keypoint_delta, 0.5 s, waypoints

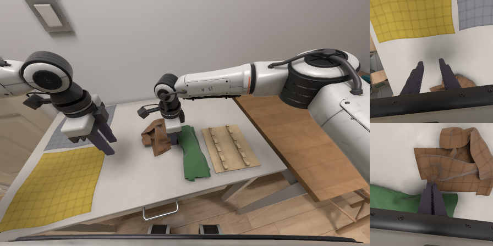R -48 446 297, -1 100 0, -23 0 97, 3. L -256 368 226, 0 100 0, -22 0 98, 40. Base. Head 0 48. Camera 1260, 0 74 67, 100 0 0

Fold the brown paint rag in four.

R511465500498500503500500494 L499503500501501501502501501
